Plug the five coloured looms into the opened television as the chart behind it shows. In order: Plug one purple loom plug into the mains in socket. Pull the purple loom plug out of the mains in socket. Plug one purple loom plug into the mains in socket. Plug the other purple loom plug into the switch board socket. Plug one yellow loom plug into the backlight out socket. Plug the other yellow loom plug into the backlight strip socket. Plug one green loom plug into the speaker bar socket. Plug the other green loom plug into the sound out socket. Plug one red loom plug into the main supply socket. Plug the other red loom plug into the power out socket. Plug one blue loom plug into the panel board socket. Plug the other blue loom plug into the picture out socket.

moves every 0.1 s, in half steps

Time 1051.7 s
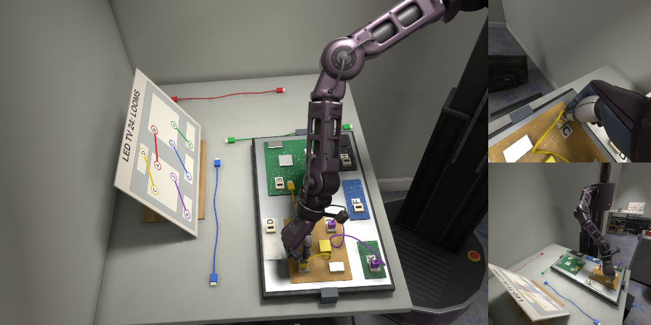C551 R519735366524594477412511453000t513535606i514545606m501541605r491536547l482535543e542648437

R502508501
R501510502
R503510503m499504503
R503512503m499503502
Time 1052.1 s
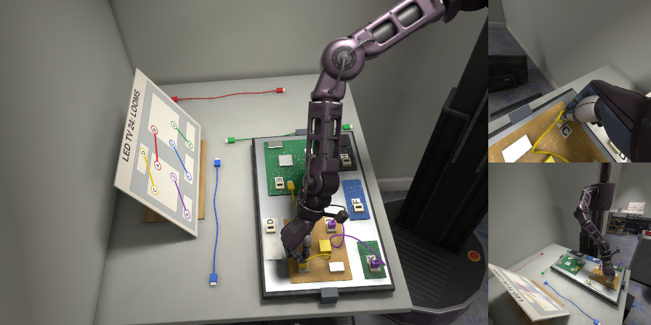C551 R519735366523594477412510453000t513535606i514545606m502541604r491536547l482535543e542648437

R504512501
hold
R504512499
hold
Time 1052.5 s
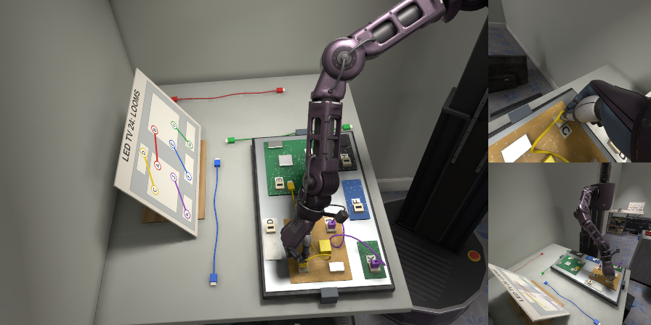C551 R519735366523594477412510453000t513535606i514545606m502541604r491536547l482535543e543648437

hold
hold
hold
R504514501
R504518501
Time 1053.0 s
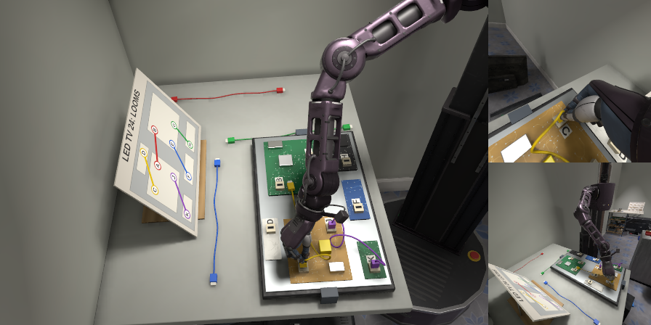C551 R519735366523594477412510453000t513535606i514545606m502541604r491536547l482535543e543648437

R504520499
R506520500
R504520499
hold
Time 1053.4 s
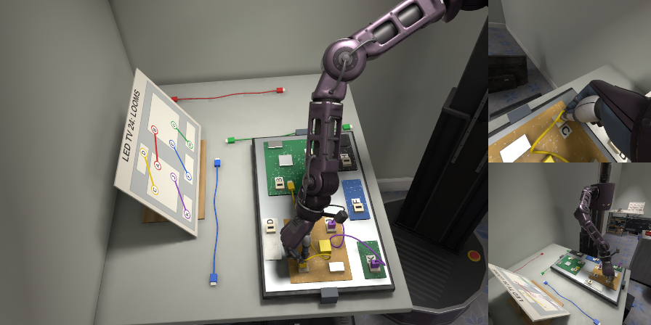C551 R519736366523594477412510454000t513535606i514545606m502541604r491536547l482535543e543649437

R507520498
R507520498
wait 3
R507522498
R507524498
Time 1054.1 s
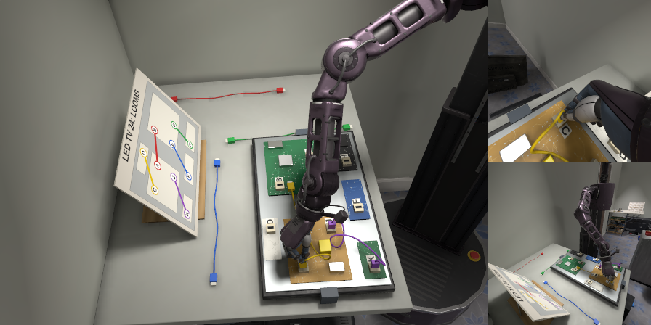C551 R519736366523594477412510454000t513535606i514545606m502541604r491536547l482535543e543649437

R507526498502498499500
R507528498
hold
R507528498i503485494
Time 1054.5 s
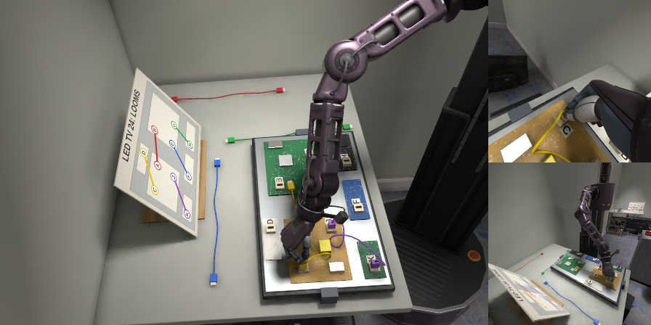C551 R519737366523594477412510453000t514535606i514545606m502541604r491536547l482535543e544650436

R504524501
hold
Rm499502501
hold
Ri502491497
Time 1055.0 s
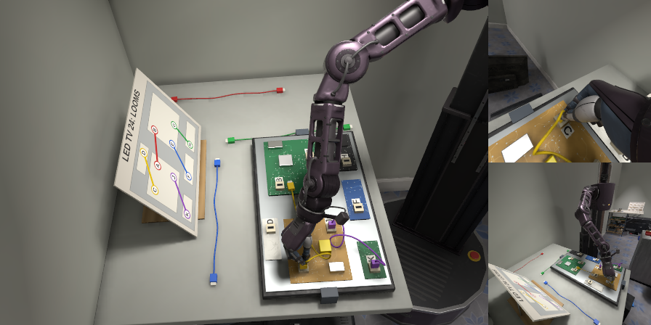C551 R520737366523594477412510453000t513536606i514545606m502540604r491536547l482535543e544650436

hold
hold
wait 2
R501518502i501494498
R501510502
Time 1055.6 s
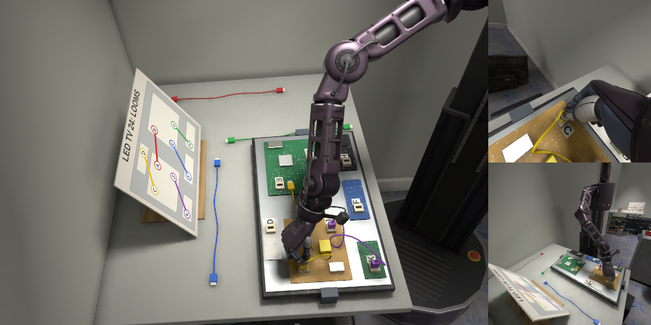C551 R520737366523594477412510453000t514536606i515546606m502541605r491536547l482535543e544650436

R499506502
R499502502
R499500502
R500498500
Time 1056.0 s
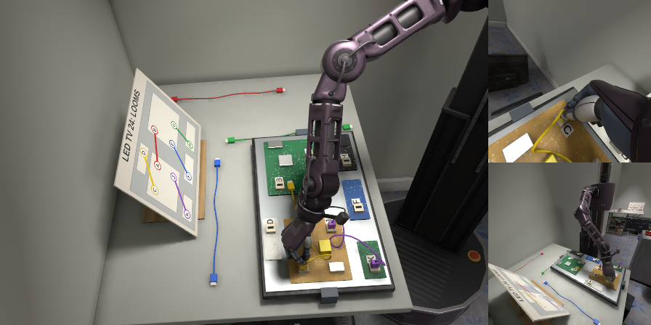C551 R520736366524594478413511453000t515537605i515546606m501542605r491536547l482535543e543649437

hold
Rm500501501
hold
Rm499502501
hold
hold
R499498502
hold
hold
R500496500m499502501
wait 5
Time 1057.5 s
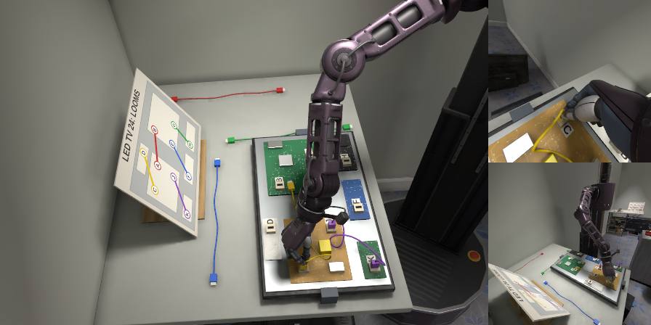C551 R520736366524595478413511453000t514537605i515547606m501543606r491536547l482535543e543649437

Rt498498498i497507499m505489472r500498508l501498507
Rt497483497i496510497m504496453
Rt498481496i496511497m503498459
R501498502t497484496i498507498m500503481r500500502l500500502
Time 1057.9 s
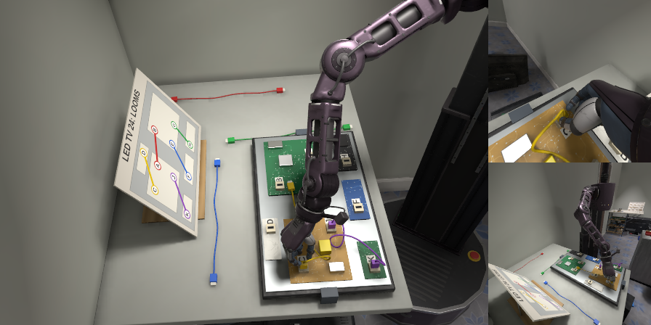C551 R519736366524595478412511453011t513523603i513556604m505537562r491534555l482533550e543649437

Rt500496501i500501501m500500498r500500501
Rt500502502
hold
Rt500503501
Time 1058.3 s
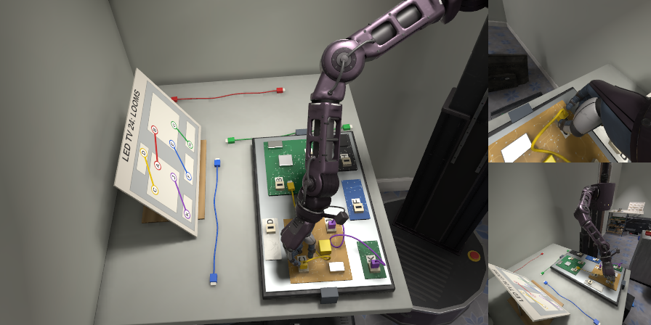C551 R519736366524595478412511453011t512523604i513556605m506536562r491534555l482533550e543649437

R504498501
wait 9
R502496501
R501492502
R502484509
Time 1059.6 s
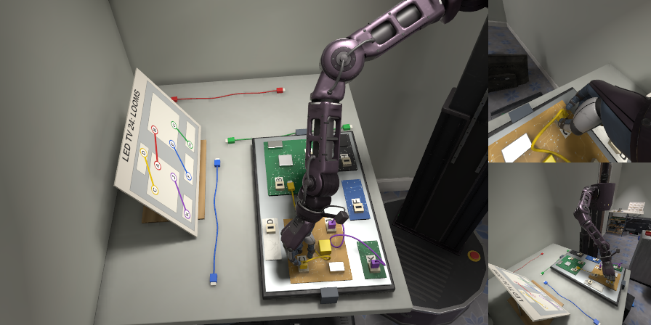C551 R519735366524595478412511453010t512524604i513556605m506536562r491534555l482533550e542648437

R500476515
R497464522502502501500
R496456532505504504500
R497452543509506505500e476458537
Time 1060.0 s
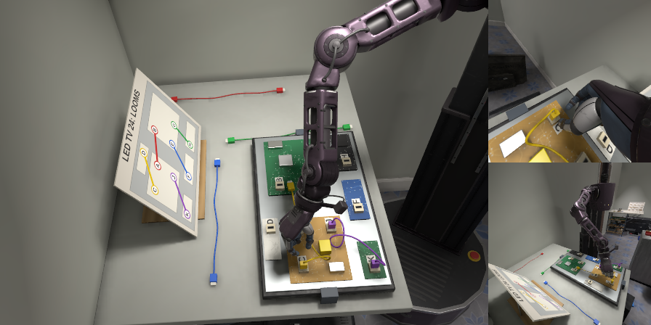C551 R518729371523595479412511454010t512524604i513556605m506536562r491534555l482533550e539644443

R498452554517510507500
R503458566524514509500
R505464575528518511500
R505474579529520513500
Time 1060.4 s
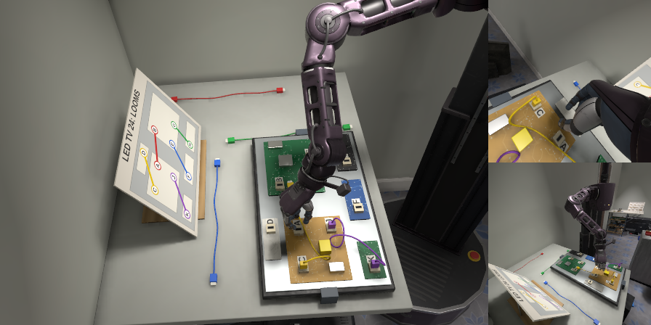C551 R518721384515599491407511465010t512524604i513556605m506536562r491534555l482533550e535635451

R505484581531520514500
R504498583533520514500
R502512582532520512500e499498510
R500526584530518511500e501506504
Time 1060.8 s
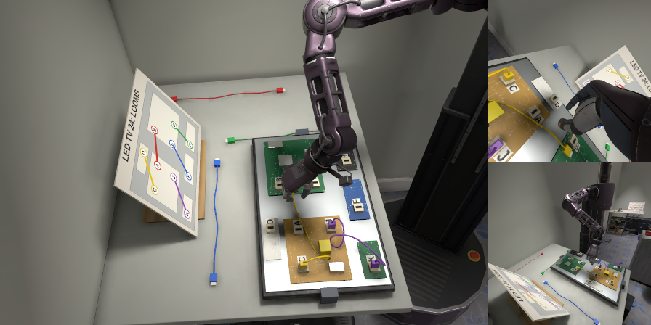C551 R518720401506599511402508480010t512524604i513556605m506536562r491534555l482533550e534633456

R500534584529518513500e502512499
R500540577528516513500
R501542565524514509500
R501540551517510507500
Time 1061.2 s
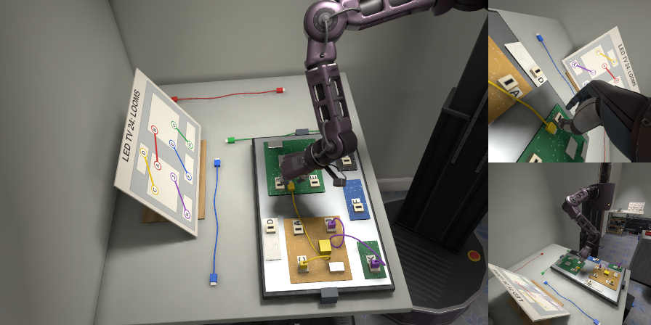C551 R517728418500596529400502493010t512524604i513556605m506536562r491534555l482533550e535637455

R500536534511508505500
R501528517
R503516505
R502508501502500501500
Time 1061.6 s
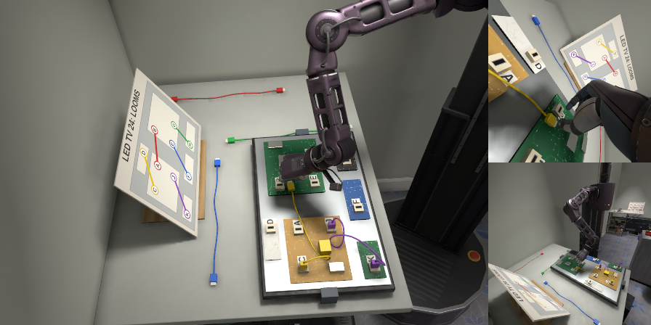C551 R517733422499594534400500496010t512524604i513556605m506536562r491534555l482533550e536641454

hold
hold
hold
hold
R505506497498496499500t500502500i500498500
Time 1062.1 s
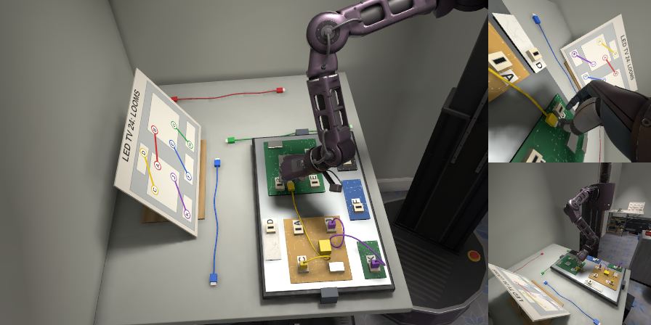C551 R516734422499594535400500496010t512524604i513556605m506536562r491534555l482533550e536641453

R506516493494494500500t501508498i501492498m500500499r500500499l500500499
R505530491492490500500t500503499i500497499m500501500r501500500l500501500
R505538491492488500500t501509498i501491498m500501498r500500498l500500499
R503538497t499496501i499504501m500500501r500500501l500500501
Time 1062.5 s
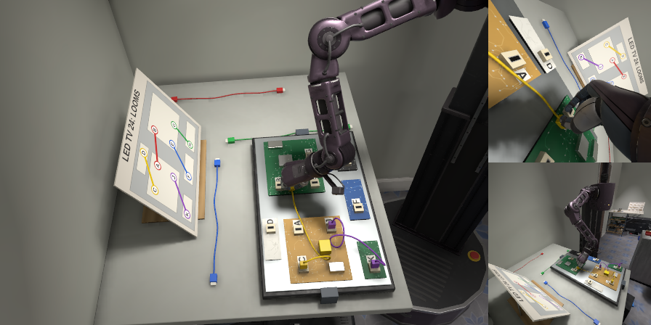C551 R517741421497595530401500489000t513530603i513549604m506537561r492534554l482533549e537645453

R502532501496496501500
R502522501498498501500e505510491
R503512503t500497501i500502501
hold
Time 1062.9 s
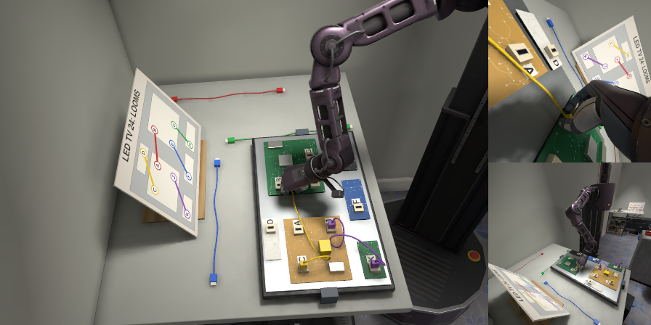C551 R517745421496596529401500488008t512525604i513554605m506536563r492534556l482533550e539648451

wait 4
R502500501
R502502501
R502502501
hold
hold
Rt500506500i500494500
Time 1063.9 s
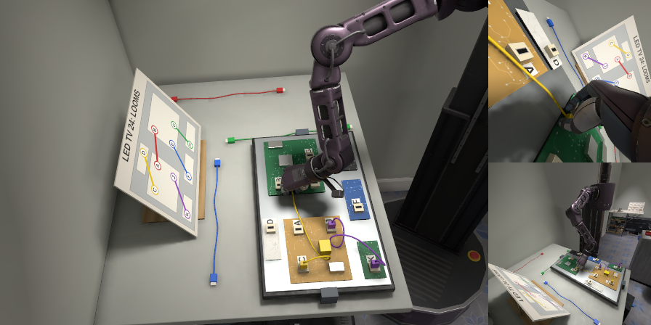C551 R517745421496596529401500488008t512525605i513554606m506536563r492534556l482533550e539648451

hold
Rt501506500i501494500
Rt501506500i501493500
Rt501506500i501493500
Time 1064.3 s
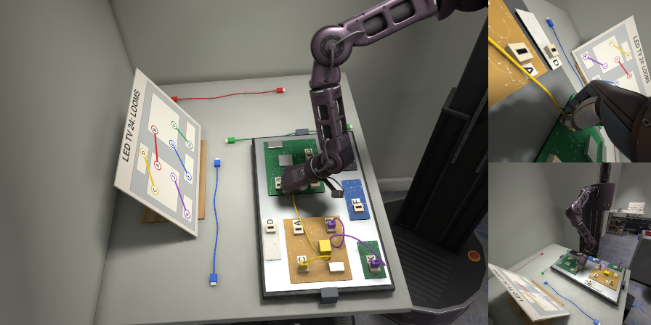C551 R517745421496596529401500488000t512530605i513549606m506536563r492534556l482533550e539648451

Rt501506500i501493499
Rt500507500i501492498
Rt500507499
Rt501508498
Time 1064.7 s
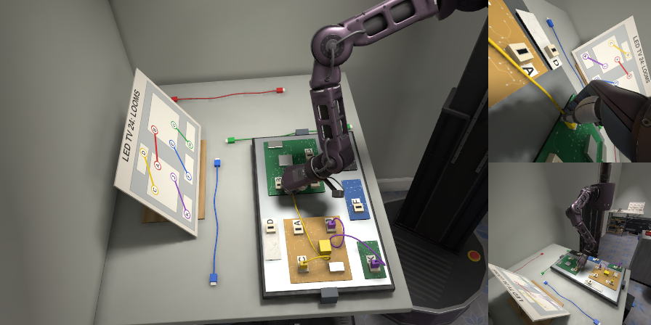C551 R517745421496596529401500488000t512534606i513546606m506536563r492534556l482533550e539648451

Rt502515495i503484494m500500498r500500498l501500499
Rt502521492i504478491m500500497l501500498
Rt503524491i504475489r500500497
Rm500500497l501500498
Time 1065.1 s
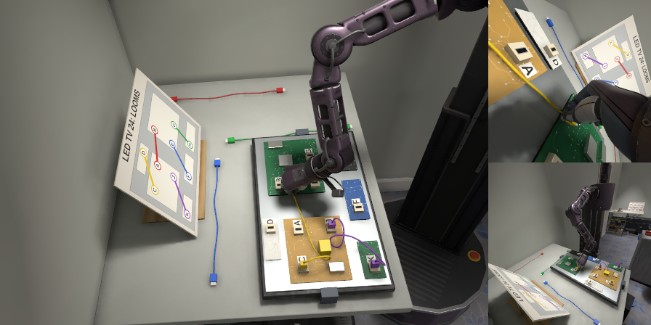C551 R517745421496596529401500488000t513534606i515546606m506536560r492534554l482533549e539648451

Rm500500497r500500498l501500498
Rt503523491r500500498
Rm500500497r500500498l500500498
Rr500500498l500500498
Rm500500497r500500498
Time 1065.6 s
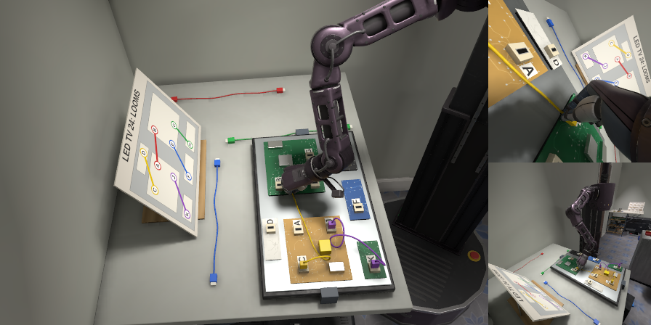C551 R517745421496596529401500488000t512535606i513546606m506536556r492533551l482533546e539648451

R502498501r500500498l500500498
R502494501m500500498r500501498
R501482496t502520492i504478491m500501498
R502472492t502515495i503483494l500501499
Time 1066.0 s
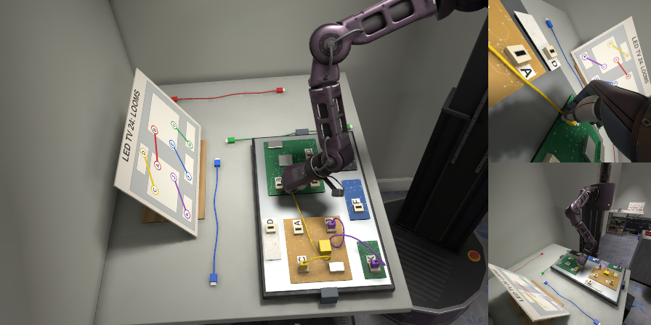C551 R517743421496596529401500488000t512535606i514546606m506537553r492534549l482533544e538647452

R503464490t502513496i503485495r500501499
R503462490
R502470492i502485495l500501500
R502482494m500500501r499501499
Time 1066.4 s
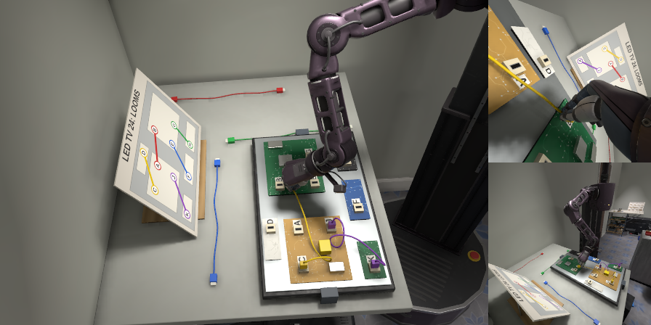C551 R517737419496596529401500488000t514535606i516546606m506537553r492535548l482534543e537643453

R502492499
R502496499
hold
hold
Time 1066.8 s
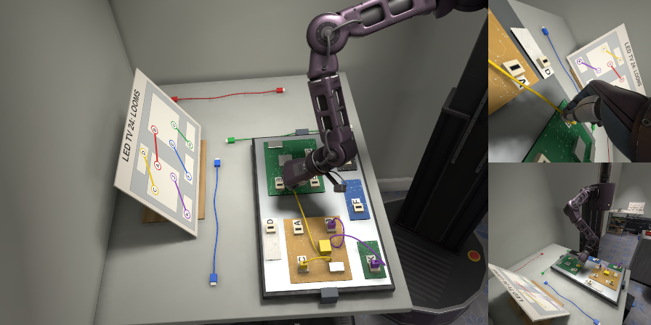C551 R517736419496596529401500488000t513535606i515546606m506538554r491536547l482535543e536642454

R502498501
Rm499500503
Rm499500504
hold
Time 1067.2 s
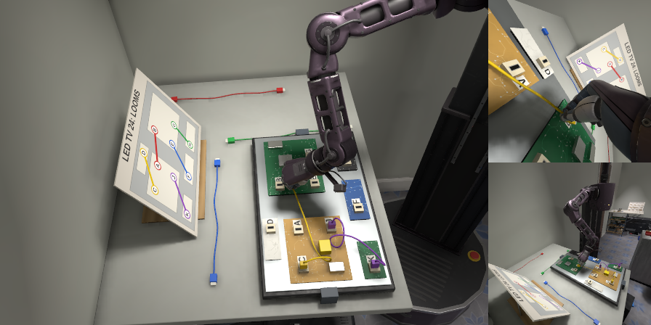C551 R517736419496596529401500488000t513535606i515546606m505537557r491536547l482535543e536642454

Rm500500504
Rm500500504
Rm500501504
Rm500501504
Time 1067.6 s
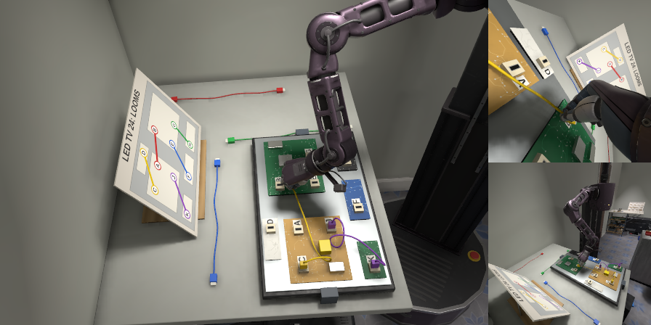C551 R517736419496596529401500488000t513535606i515546606m505538561r491536547l482535543e536642454

Rm500501504
hold
Rm500500503
hold
Rm500499502
Rm500499502
Rm500497500
Rm500499502
Rm500499502
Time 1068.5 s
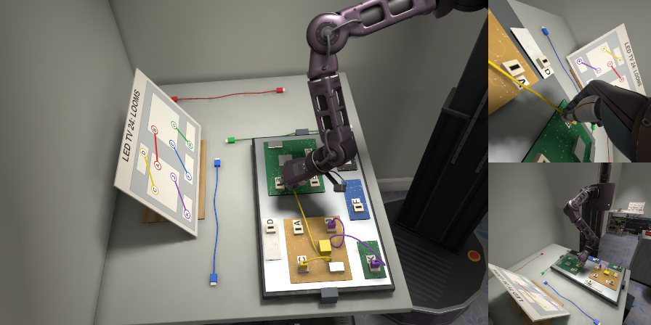C551 R517736419496596529401500488000t513535606i515546606m505536568r491536547l482535543e536642454

Rm500500503
Rm500500503
hold
Rm500500502
Rm500499502
hold
Rm500499502
Rm500500502
Rm500500503
hold
hold
Rm500499501
Rm500500502
hold
Rm500500503
hold
hold
hold
hold
hold
Rm500499502
Rm500500503
hold
hold
hold
hold
hold
hold
hold
Rm500499502
Rm500500503
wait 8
Rm500501503
hold
hold
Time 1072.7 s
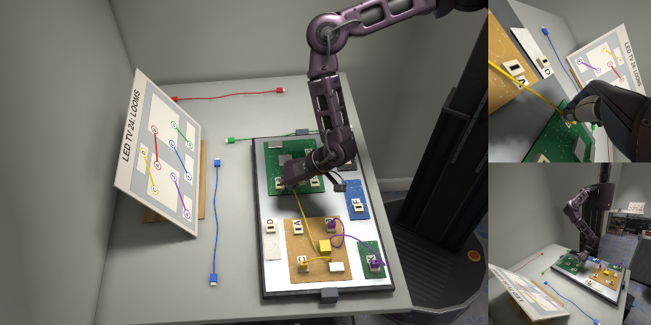C551 R517736419496596529401500488000t513535606i515546606m504534576r491536547l482535543e536642454

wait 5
Rm500500502
Rm500500503
hold
hold
hold
Rm500501503
hold
hold
hold
Rm500500502
Rm500503505
hold
hold
Rm500504505
hold
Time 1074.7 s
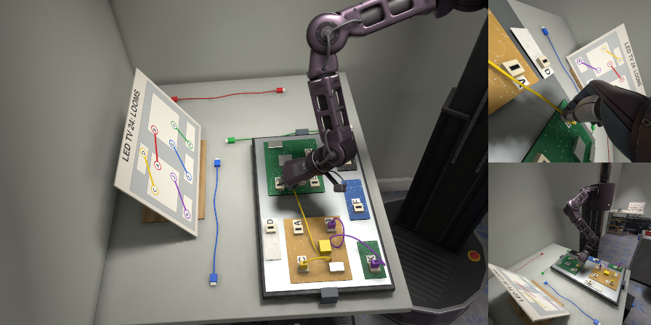C551 R517736419496596529401500488000t513535606i515546606m505536579r491536547l482535543e536642454

hold
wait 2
Rm500497501
hold
hold
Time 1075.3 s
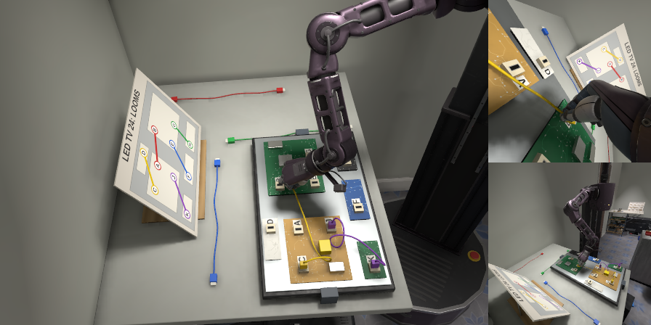C551 R517736419496596529401500488000t513535606i515546606m505536580r491536547l482535543e536642454

Rm500499502
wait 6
Rm500504505
hold
hold
Rm499504504
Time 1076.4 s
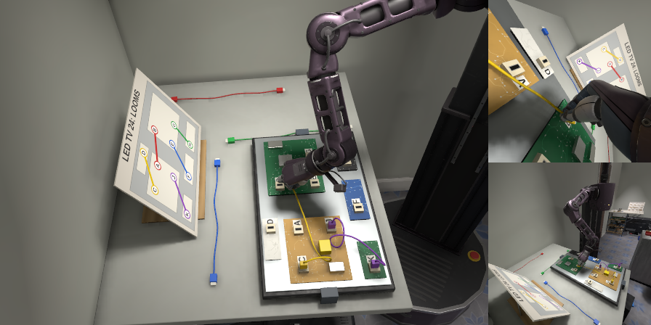C551 R517736419496596529401500488000t513535606i515546606m505539584r491536547l482535543e536642454

Rm499503504
hold
Rm500501503
hold
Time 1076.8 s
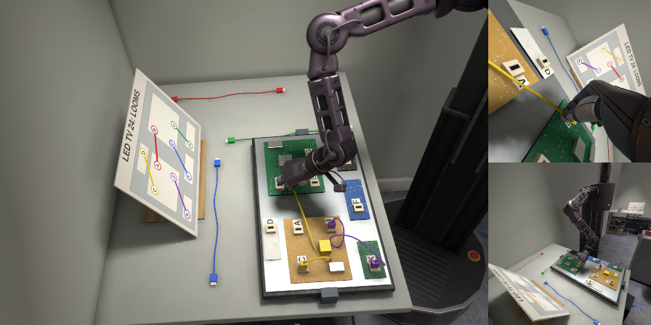C551 R517736419496596529401500488000t513535606i515546606m504542588r491536547l482535543e536642454

Rm500501502
Rm500501502
Rm500501502
Rm500501502
Rm500496500
Rm500496500
Rm500496500
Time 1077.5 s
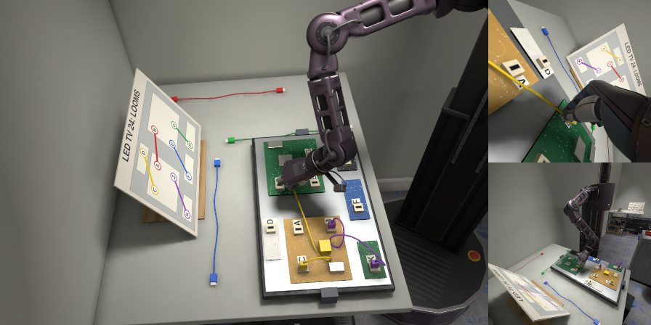C551 R517736419496596529401500488000t513535606i515546606m504540591r491536547l482535543e536642454

Rm501496500
hold
Rm501497500
Rm500498501
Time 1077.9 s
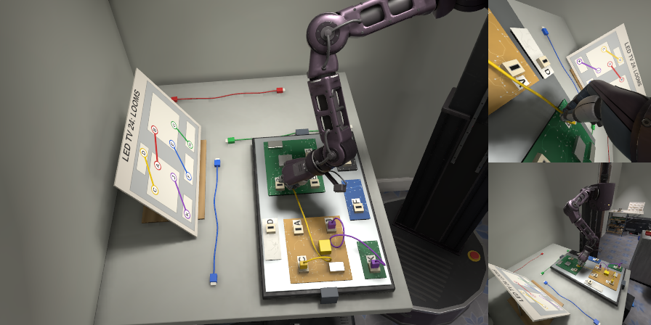C551 R517736419496596529401500488000t513535606i515546606m504538592r491536547l482535543e536642454

Rm500499501
Rm500499502
Rm500500502
hold
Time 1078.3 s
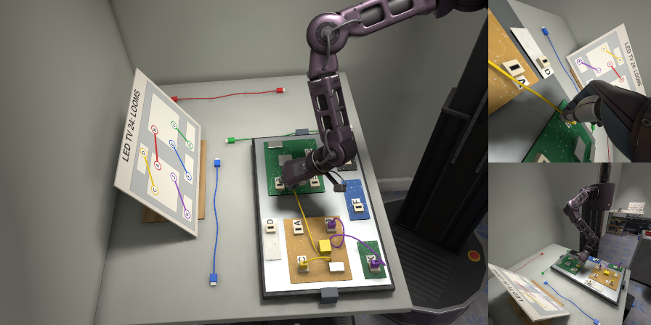C551 R517736419496596529401500488000t513535606i515546606m504537594r491536547l482535543e536642454

Rm500501502
Rm500501502
hold
Rm500502502
Rm500502502
hold
hold
Rm500501502
hold
hold
Rm500502502
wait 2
R501492496496498499500m500502502
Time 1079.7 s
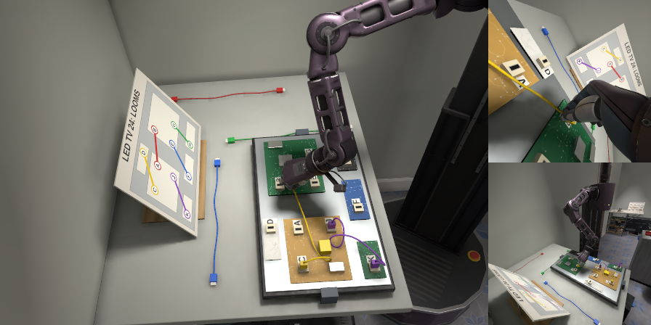C551 R517736419496596529401500488000t513535606i515546606m504538596r491536547l482535543e536642454

R500486494493498496500
R493476488485496493500
R489468480480494492500
R481468467472494489500e493472531
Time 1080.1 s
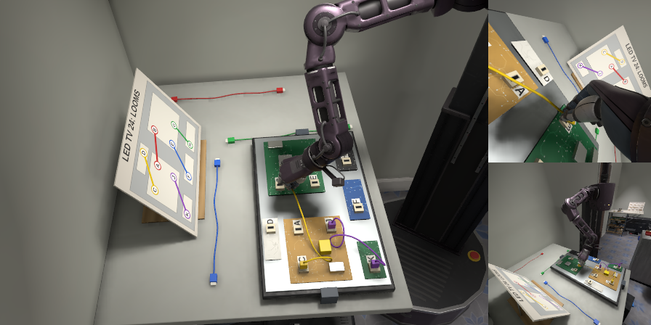C551 R516732416500598519401503485000t513535606i515546606m504538596r491536547l482535543e535639458

R473474458468492488500m500502502e495478524
R463480449466492488500
R458488446466492488500
R459494444466492488500
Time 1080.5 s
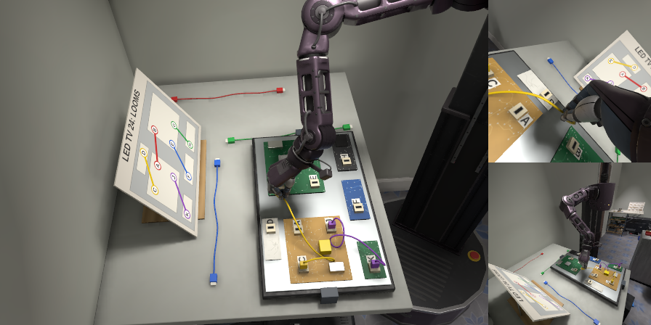C551 R509728405509600497403508478000t513535606i515546606m504538596r491536547l482535543e535636461

R464498447470492489500
R469502457474494490500
R476504468477494493500m500502502
R487506479485496495500
